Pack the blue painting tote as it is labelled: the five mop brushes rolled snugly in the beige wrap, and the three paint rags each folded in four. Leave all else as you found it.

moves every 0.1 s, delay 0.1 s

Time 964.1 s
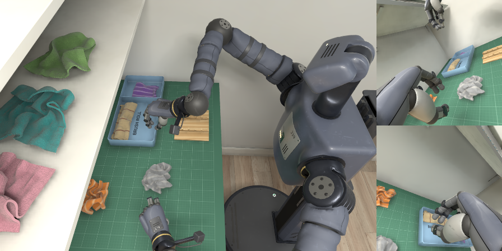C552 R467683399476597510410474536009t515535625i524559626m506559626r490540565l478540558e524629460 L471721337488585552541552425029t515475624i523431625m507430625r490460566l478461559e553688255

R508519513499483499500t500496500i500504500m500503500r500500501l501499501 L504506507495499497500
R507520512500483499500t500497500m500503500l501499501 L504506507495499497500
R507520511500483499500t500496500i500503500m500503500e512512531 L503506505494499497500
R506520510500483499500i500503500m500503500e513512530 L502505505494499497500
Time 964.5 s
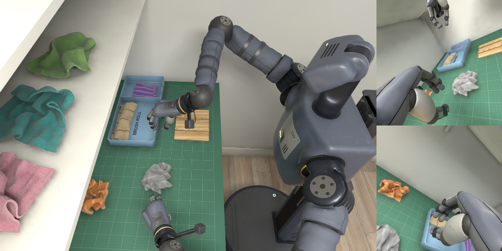C552 R470691404476597504404475512017t515531625i524563626m506563626r490540566l479539559e527635475 L472724339491589544544543421029t515475624i523431625m507430625r490460566l478461559e551686255

R506521510500483498500i500502500e512515528 L503506505495499497500
R505522509500483498500t500498500i500502500m500502500e512516526 L503506505496499498500
R504523509500483498500e512515523 L502506504496499498500
R504524508501483498500i500501500 L502506504495499498500
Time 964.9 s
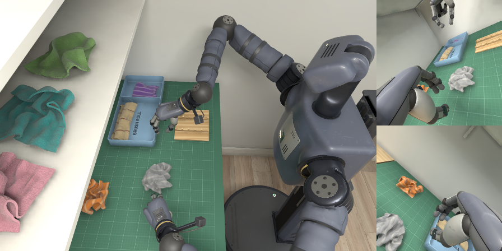C552 R473701408478598498403478486022t515528625i524565625m506566626r490540566l479539559e532641486 L474727341494592537547536419029t515475624i523431625m507430625r490460566l478461559e549685256

R503523507501483499500 L502506504495499498500
R503524507500483499500t500499500i500501500m500501500 L501506504495499498500
R503524508500483498500 L501506504495499498500
R503524508501483498500t500498500i500502500m500502500 L501506504496499498500
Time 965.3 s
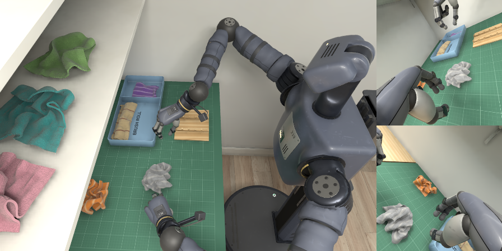C552 R474711411481598494410480462024t515527624i524566625m506567626r490540566l479539559e537647494 L474729343496595530549528418029t515475624i523431625m507430625r490460566l478461559e547684257

R503524507501483498500e506503506 L502507503496499498500
R503524507501482498500 L502507503495499498500
R503523507501482498500i500501500 L502506503495499498500
R503523507500483498500t501499500i500501500m500501500e499498499 L501506504495499498500
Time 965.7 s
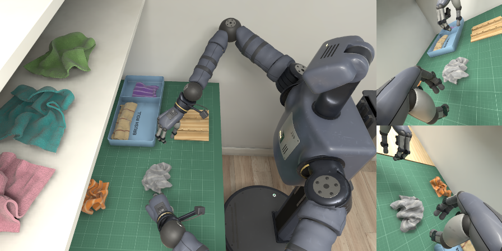C552 R476722414487599491423484439027t514526625i524568625m506568626r490540566l479539559e540649497 L475733344499597524551521417029t515475624i523431625m507430625r490460566l478461559e545683258

R503522507500484498500e497499497 L501506504496499498500
R502521507501485498500e496503497 L501506503496499498500
R501514504501490500500t500499500e497505498 L501504502497499499500
R501506501500495500500e499503500
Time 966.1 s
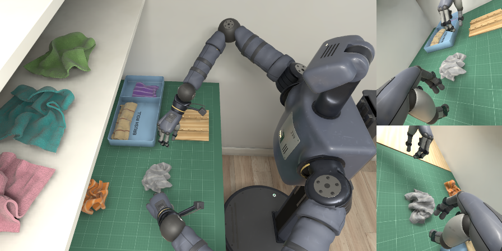C552 R477731417492599489438486423029t515525625i524569625m506569626r490540566l479539559e539649496 L476735345501598518553514416029t515475624i523431625m507430625r490460566l478461559e542683260

hold
R501499500500500500500 L501500500
hold
hold
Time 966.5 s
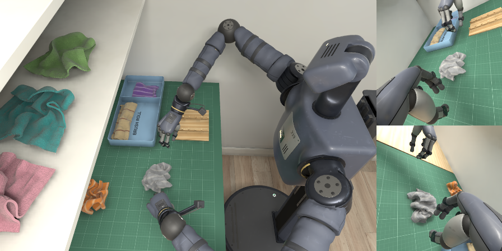C552 R477732417491599489439486422030t515524624i524569625m506569626r490540566l479539559e539650496 L476735345501599517553514416029t515475624i523431625m507430625r490460566l478461559e542683260

R499505486501496500500t500499500i500501500m500501500e491511493 L500499493501501500500
R499511473502493499500t500498500i500502500m500502500e483517486 L501498485503502500500
R499514467502492499500e479514480 L501498481504502501500
R498513466501491499500t500498500i500502500m500502500e479510477 L500498482503502501500
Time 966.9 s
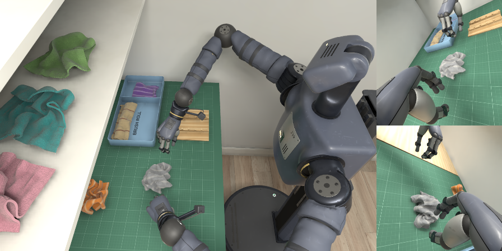C552 R477735409493599490445488418032t515523624i524570625m506570626r490540566l479539559e535654493 L476735341501598520552516416029t515475624i523431625m507430625r490460566l478461559e544683258

R499513467502491499500e480510476 L500497483503501501500
R499513469502491499500t500498500i500502500m500502500e481513475 L501497484503501500500
R499513469501491499500 L501497483503502500500
R499514469501492499500 L501498484503502501500
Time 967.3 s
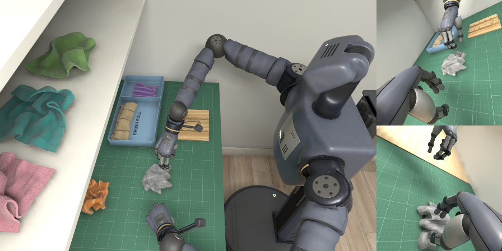C552 R476741395496600492457491410036t515522624i524572626m506572626r490540566l479539559e526658483 L476734334501597524549521416029t515475624i523431625m507430625r490460566l478461559e549682255

R499514474502492500500 L500498486503501501500
R499514480502491500500 L500499490502501500500
R499513486502492499500 L500500494501501500500
R499513490503492499500 L500499497
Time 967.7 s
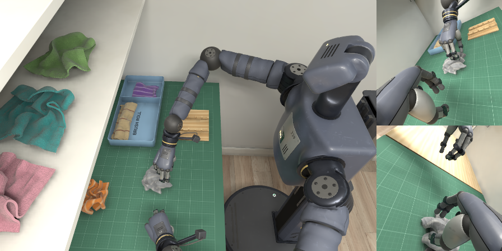C552 R476747385498600494468494405037t515521624i524573626m506573626r490540566l479539559e520667473 L476733329501596528548524415029t515475624i523431625m507430625r490460566l478461559e552683253

R499512492503492500500 L500499498501500501500
R499512492503493500500 L501500498
R499513494502494500500
R499512495502495500500 L500500499
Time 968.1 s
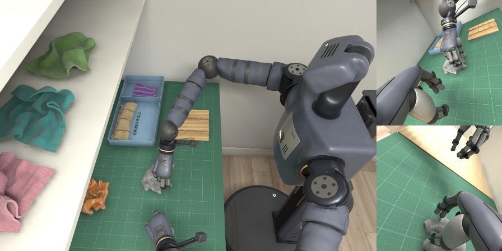C552 R476752381500600499479499402037t515521624i524573626m506573626r490540566l479539559e518673468 L476733328500596529547526416029t515475624i523431625m507430625r490460566l478461559e553683253

R499510498501497500500
R500508499
R501507500e499502497
R500507500500500500500
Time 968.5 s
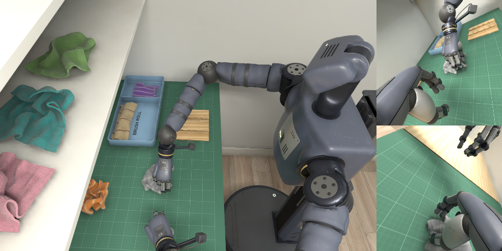C552 R475757380500600500483500401037t515521624i524573626m506573626r490540566l479539559e518677465 L476733328500596529547526416029t515475624i523431625m507430625r490460566l478461559e553683253

R499507500 L500500499
R500507501
R500504501
hold
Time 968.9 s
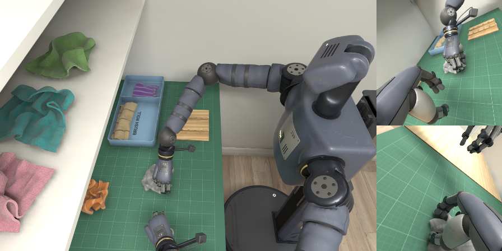C552 R475760380500600500483500401037t515521624i524573626m506573626r490540566l479539559e518679464 L476733327500596529547525416029t515475624i523431625m507430625r490460566l478461559e553682253

R500500500
hold
Rt500501500i500499500m500499500
Rt500506499i500497499m500497499
Rt500504500i500496500m500496500
Ri500499500m500498500
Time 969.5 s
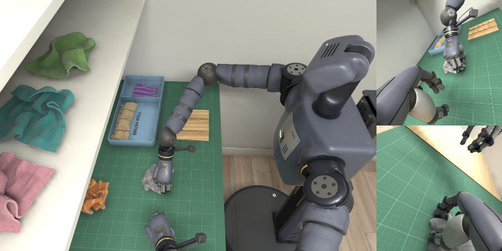C552 R475760380500600500483500401032t515524624i524571625m506571625r490540566l479539559e518679464 L476733327500596529547525416029t515475624i523431625m507430625r490460566l478461559e553682253

Rt501506499i500497500m500497499r500501498l500500499
Rt500501500i500499500m500499500r500501500l500500501
Rt500504499i500497499m500497499r500500499l500500499
Rt500500501i500498500m500498500r500500501l500500501
Rt500501500i500499500m500499500
Rt500505499i500498500m500498500r500500499l500500499
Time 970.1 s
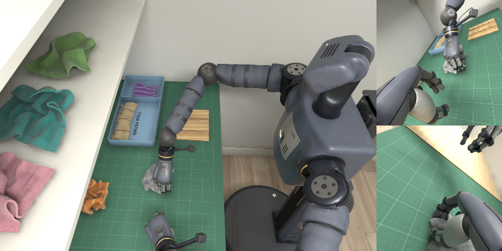C552 R475760380500600500483500401024t515528624i524567625m506567625r490540565l479539559e518679464 L476733327500596529547525416029t515475624i523431625m507430625r490460566l478461559e553682253

Rt501511497i499494499m500495499r500500497l501500497
Rt501511497
Ri499495499m500495499r500500497l501501497
Rt500505499i500497499r500500497
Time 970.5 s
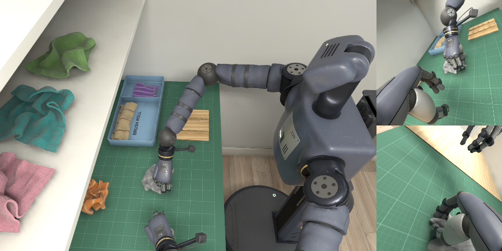C552 R475760380500600500483500401009t516538622i523562624m506563624r490540563l479539557e518679464 L476733327500596529547525416029t515475624i523431625m507430625r490460566l478461559e553682253

Rm500497500l500500498
Rt500503500i500498500r500500497l500500498
Ri500498500m500498499l500500498
Rt500503500i500497500m500498499r500501497l500501498
Rm500497499l500501498
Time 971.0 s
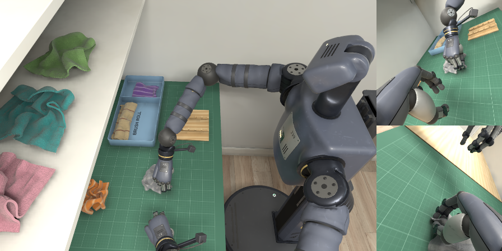C552 R475760380500600500483500401002t516542621i523559624m506559623r490540559l479540554e518679464 L476733327500596529547525416029t515475624i523431625m507430625r490460566l478461559e553682253

Ri500497500l500501498
Rt500503499r499501498
Ri500497500m499497500l500501499
Rt500504499i499497499
Rr500502499
Rt500505499i499497499m500497499
Ri500496499
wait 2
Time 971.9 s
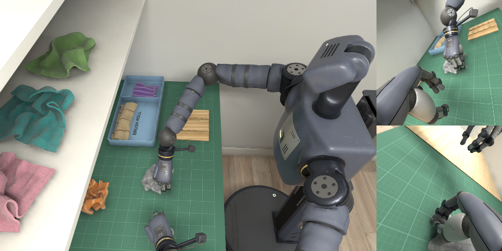C552 R475760380500600500483500401000t516543622i523557624m506556624r490543556l478542551e518679464 L476733327500596529547525416029t515475624i523431625m507430625r490460566l478461559e553682253

Rt500506498m500496499
Ri499496499
hold
Ri499495499
hold
Rm500496498
hold
R500498500t501507497
R500495500
R500493500
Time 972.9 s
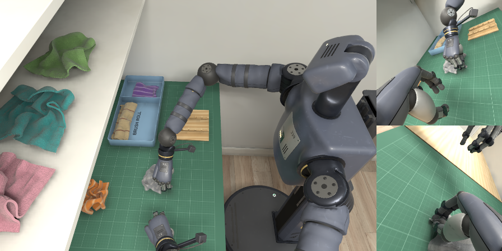C552 R475759380500600500483500401000t516542622i523556625m506556624r490543556l478542551e518679464 L476733327500596529547525416029t515475624i523431625m507430625r490460566l478461559e553682253

R500492500
R499490501 L500499501501500500500
R498487502499502500500 L500499501502500501500
R498481502498503500500 L499498500502500501500
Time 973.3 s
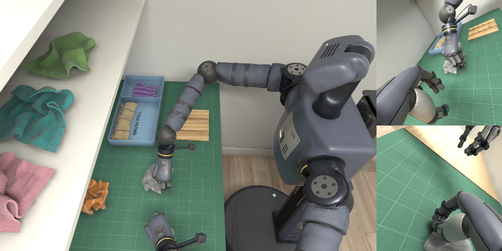C552 R475756380500600500483500401000t516542622i523556625m506556624r490543556l478542551e518677464 L476733327500596529547526416029t515475624i523431625m507430625r490460566l478461559e553683253

R497477503498504501500e500484507 L499497500502500502500
R497475504498504501500e501482509 L498497501503500502500e501498499
R497475503497504500500e503484510 L498497501504500502500
R497475503497505500500 L498497501503500502500
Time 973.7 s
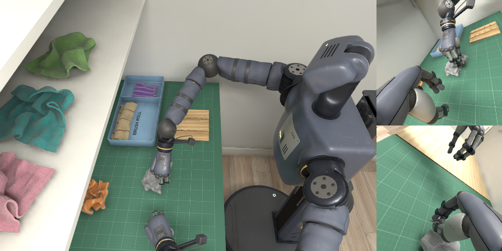C552 R474747382499600497477497403000t516542622i523556625m506556624r490543556l478542551e518670468 L476732328497594533546530417029t515475624i523431625m507430625r490460566l478461559e554683253

R496476504498505501500 L499497501503500501500
R497476504498504501500 L499497501503500502500
R497475504498504500500 L499498501503500502500
R497475503498504500500 L499498501503500502500
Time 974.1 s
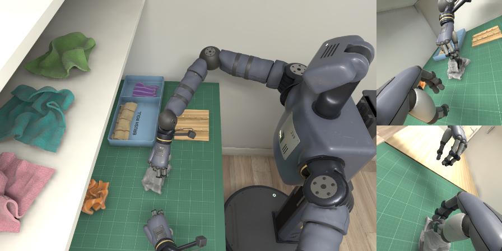C552 R472736383498600494471493405000t516542622i523556625m506556624r490543556l478542551e520664472 L475730328495593537546535418029t515475624i523431625m507430625r490460566l478461559e554683252

R496475503497504501500 L498497501503500502500
R497475503497505501500e504483506 L498497502504500502500
R497474504497506501500e505479506 L499497503504500502500
R497473504497506502500 L499497503504500502500
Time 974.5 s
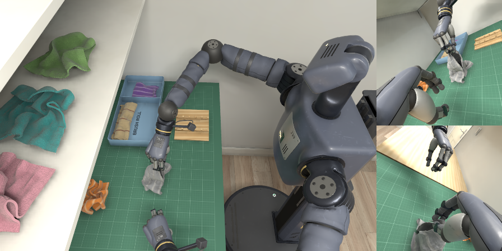C552 R471725384496599490465489407000t516542622i523556625m506556624r490543556l478542551e522658475 L474729329492590542544541420029t515475624i523431625m507430625r490460566l478461559e555684252

R497473504497505502500 L499497503503501502500
R498474503497505502500 L498498503503501502500
R497473503497506502500 L498498504504500502500
R498473503497506502500 L499498504504500502500
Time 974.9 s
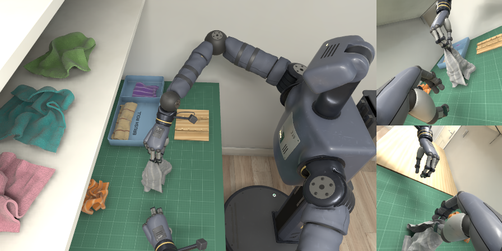C552 R469713386492599486457484411000t516542622i523556625m506556624r490543556l478542551e525651479 L473728331490588547542546422029t515475624i523431625m507430625r490460566l478461559e555686253

R498473503497506502500 L499497503504501502500
R498473503497506501500e508482504 L499497503504501502500
R497473504497506501500e508481503 L499498504504500502500
R497473503497505502500e508484504 L498498504504500502500
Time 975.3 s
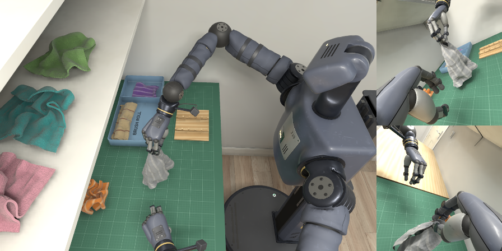C552 R468702387488598482450479416000t516542622i523556625m506556624r490543556l478542551e528643481 L472727332488584552540552425029t515475624i523431625m507430625r490460566l478461559e555688253

R497473503497505502500e509484504 L499498503503501502500
R498473503497506502500e509484503 L499498504503501502500
R498473503497506502500e509485504 L498497504504500502500
R498473503497506502500e509485503 L498497504504500502500
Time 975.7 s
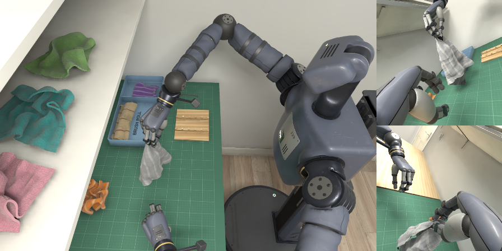C552 R467690388484596479444473422000t516542622i523556625m506556624r490543556l478542551e532636482 L472726334486581557538557427029t515475624i523431625m507430625r490460566l478461559e555690254

R497473504497506502500e510485503 L499498503504501502500
R497473503497506502500e510486502 L499498503504501502500e501511504
R498475503497505502500e509487501 L499498503503500502500
R499485502498503501500 L499499502502500501500
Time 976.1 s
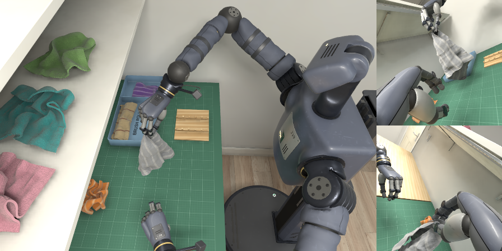C552 R465678389479595476438468429000t516542622i523556625m506556624r490543556l478542551e536630483 L471725336484577562536563431029t515475624i523431625m507430625r490460566l478461559e555693255

L500499501
hold
hold
hold
